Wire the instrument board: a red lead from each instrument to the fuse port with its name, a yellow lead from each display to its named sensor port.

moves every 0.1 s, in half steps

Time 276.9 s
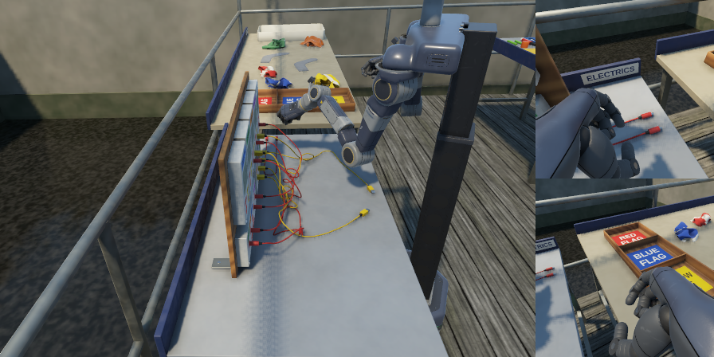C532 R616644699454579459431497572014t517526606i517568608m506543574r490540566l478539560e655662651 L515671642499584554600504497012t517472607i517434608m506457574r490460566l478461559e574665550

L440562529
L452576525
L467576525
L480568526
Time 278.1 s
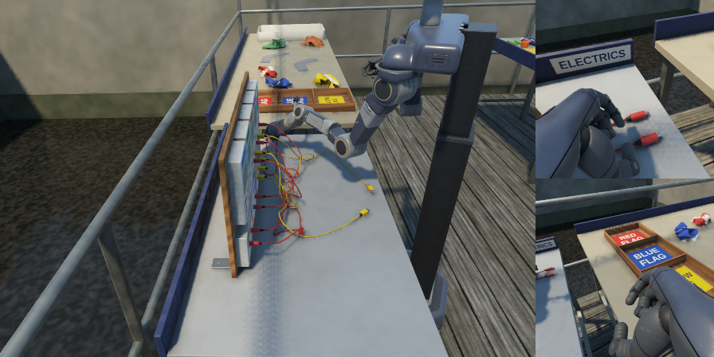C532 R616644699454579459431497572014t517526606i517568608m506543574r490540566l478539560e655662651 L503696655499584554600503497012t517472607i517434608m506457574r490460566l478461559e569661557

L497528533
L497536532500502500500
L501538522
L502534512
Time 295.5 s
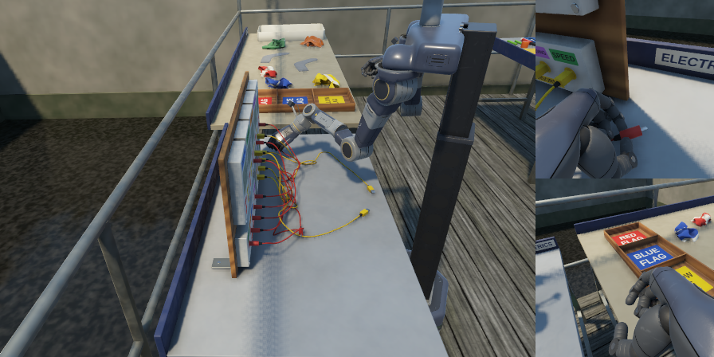C532 R616644699454579459431497572014t517526606i517568608m506543574r490540566l478539560e655662651 L499694628463584540577503564001t518466606i520443608m507456567r490460559l479460554e575663556

L530398491i501509496m500500497l500500498
L535398489t501490495i501511494m500500497r500499498l500499498
L538398483500498500500t501489494i502512493m500499498r500499498
L538400477500496500500t502487493i503514492m500499498l500499499
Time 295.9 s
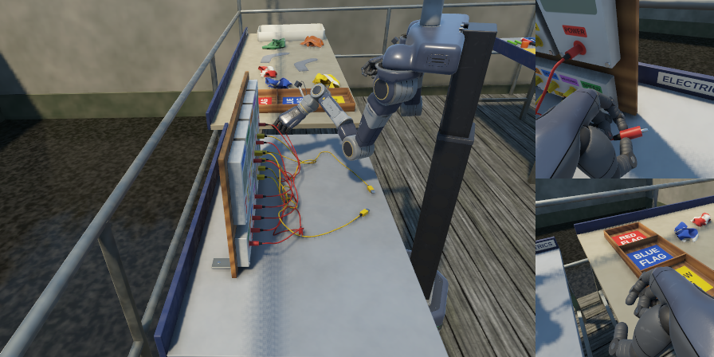C532 R616644699454579459431497572014t517526606i517568608m506543574r490540566l478539560e655662651 L507672625463584540576503564002t517466606i521443608m507456563r490459557l478459552e576663557

L540408463500492500500t502485492i502515490r500499499l500499499
L539418445500488500500t502484490i502516489r500499499e511498509
L533438423500482500500t502484491r499498499
L526460404500476500500
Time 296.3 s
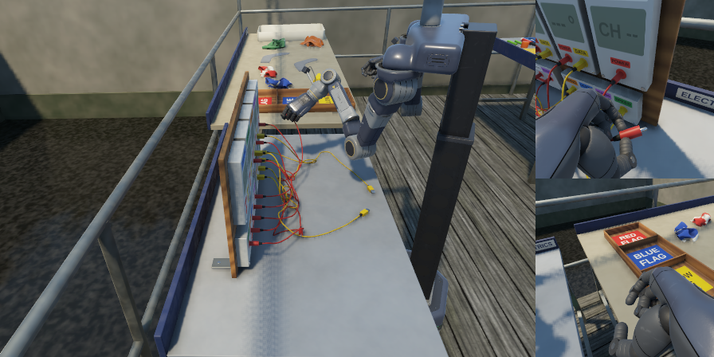C532 R616644699454579459431497572014t517526606i517568608m506543574r490540566l478539560e655662651 L514656612459584536569503572001t517466606i519444608m507455562r490457556l478458551e578663557

L519476395498474499500
L512486390498476499500
L506492389498476499500
L502494388499478502500
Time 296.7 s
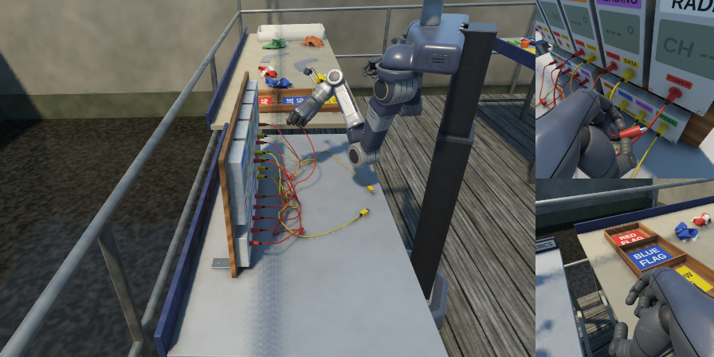C532 R616644699454579459431497572014t517526606i517568608m506543574r490540566l478539560e655662651 L517653588454584528556503583002t517466606i519444608m507455562r489457556l478458551e581667550

L500496387499480502500
L498498388498480499500
L495498389498480499500
L495498389500482500500t502485492i503515491
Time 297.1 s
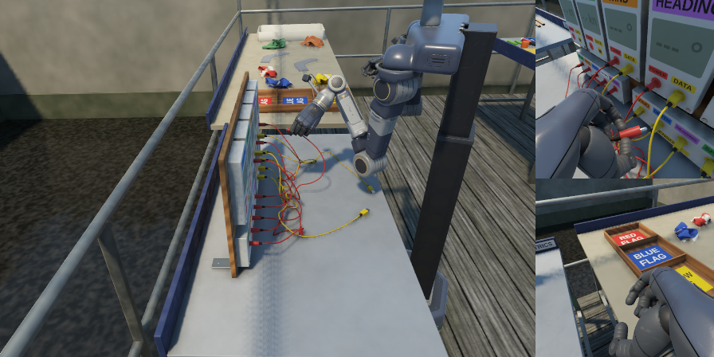C532 R616644699454579459431497572014t517526606i517568608m506543574r490540566l478539560e655662651 L516653564450584521543503590002t517466606i519444608m507455562r489457556l478458551e584670540

L497498390500484500500t501488494i502513493
L497498390500486500500t501492496i502509496
L497500390498488499500t501493496i501508496
L497498390498488499500
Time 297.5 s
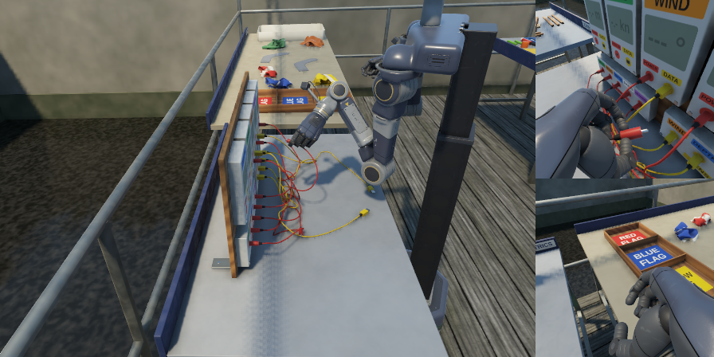C532 R616644699454579459431497572014t517526606i517568608m506543574r490540566l478539560e655662651 L515653540449585516535503594002t517466606i520443608m507455562r489457556l478458551e589672530

L497498390500488500500
L497498390500488500500t501492496i500509495
L497498390500488500500t501490495i500511494
L497498390499488502500t502488494i501512493
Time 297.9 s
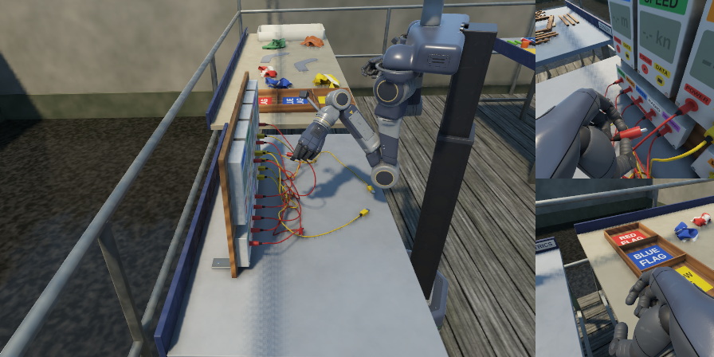C532 R616644699454579459431497572014t517526606i517568608m506543574r490540566l478539560e655662651 L514652516448585512526502596002t517466606i518443608m507455562r489457556l478458551e594672526

L499498391499488502500t502486492i503514491
L499498391500488500500t502485491i503515490
L499496391500486500500t503483490i503516489
L502496390498484499500
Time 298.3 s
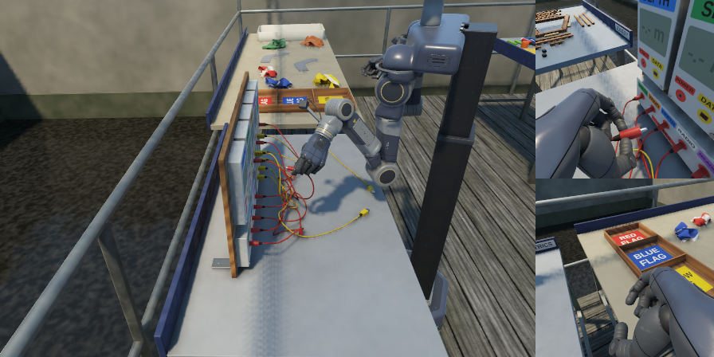C532 R616644699454579459431497572014t517526606i517568608m506543574r490540566l478539560e655662651 L514652492447585507517503599002t517466606i519444608m507455562r489457556l478458551e592672528

L503498390498484499500
L505498391500482500500
L503498390500482500500
L497500394500480500500e416482508
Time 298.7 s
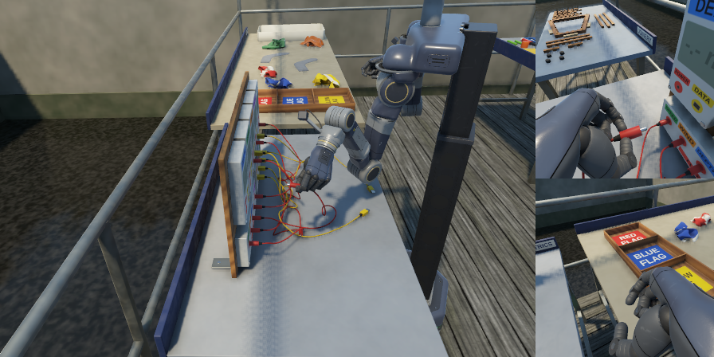C532 R616644699454579459431497572014t517526606i517568608m506543574r490540566l478539560e655662651 L514651468447585500504503600001t517466606i519444608m507455562r489457556l478458551e577670532

L476508403500480500500
L451516416498484499500
L429522448498490499500
L419526481
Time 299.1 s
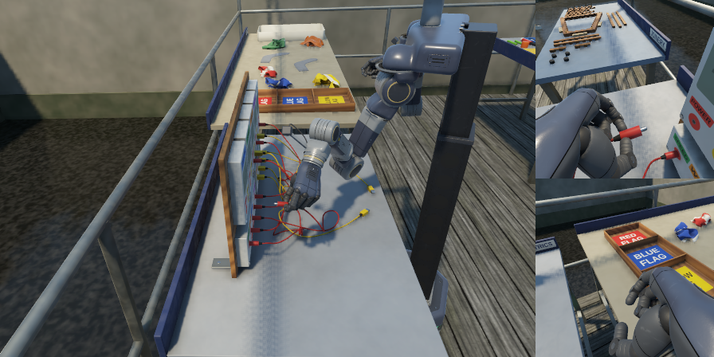C532 R616644699454579459431497572014t517526606i517568608m506543574r490540566l478539560e655662651 L503655453448585495495502600001t517466606i519444608m507455562r489457556l478458551e561665531

L429522498
L446516503
L472508503t501485492i503514491
Lt501490495i502510494
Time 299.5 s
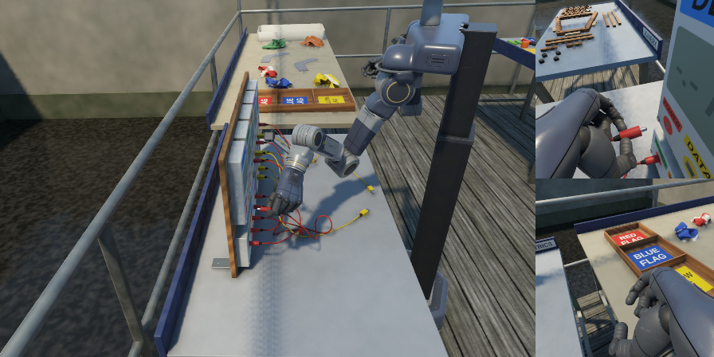C532 R616644699454579459431497572014t517526606i517568608m506543574r490540566l478539560e655662651 L493658453448585495494503600002t517466606i519444608m507455562r489457556l478458551e558663532

Lt501493496i502508496
Lt501493496
hold
hold
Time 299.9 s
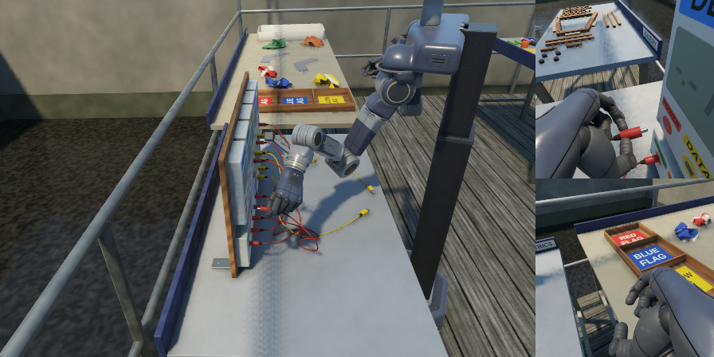C532 R616644699454579459431497572014t517526606i517568608m506543574r490540566l478539560e655662651 L493658453447585495494503600002t517466606i520443608m507455562r489457556l478458551e558663532

hold
L503502499
hold
hold
hold
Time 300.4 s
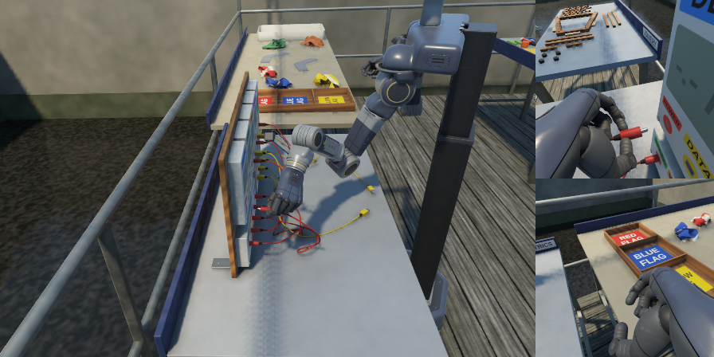C532 R616644699454579459431497572014t517526606i517568608m506543574r490540566l478539560e655662651 L493658453447585495494503600002t517466606i520443608m507455562r489457556l478458551e558664532

L482500501500496500500
L465500500500494500500
L467498501
L479500498
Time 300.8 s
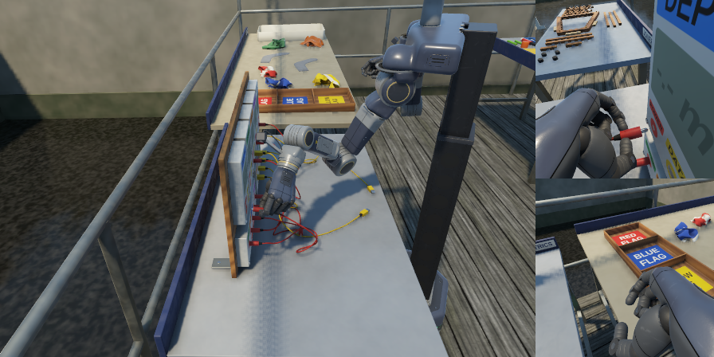C532 R616644699454579459431497572014t517526606i517568608m506543574r490540566l478539560e655662651 L488658454448585493492503600002t517466606i520443608m507455562r489457556l478458551e555662532

L486500498
L489500500
L494498499
Lt502491495i501510494
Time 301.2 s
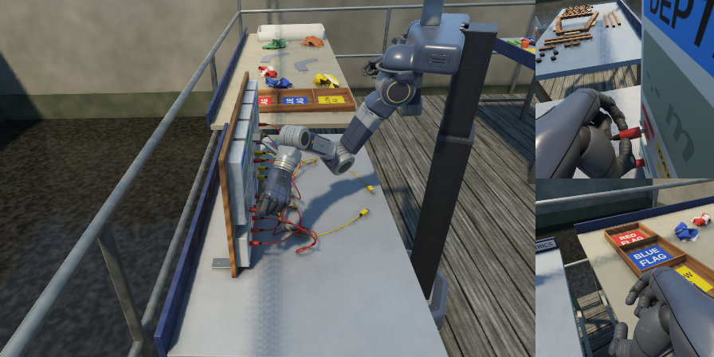C532 R616644699454579459431497572014t517526606i517568608m506543574r490540566l478539560e655662651 L486658453448585493492503600002t516466606i520443608m507455562r489457556l478458551e553661532

Lt502489494i501512493
Lt502488493i501513492
L497498501499500502500t503484490i501517489
L494496504499496502500t505476484i504523482m500500501r500500501
